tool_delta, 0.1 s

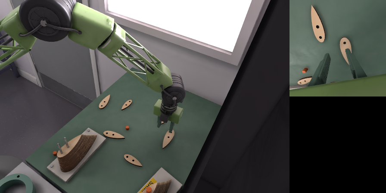R 124 787 605, -1 100 0, 89 1 -46, 45. Camera 827, 3 70 71, 100 -4 0

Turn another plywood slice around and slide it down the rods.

R507524510499501500500
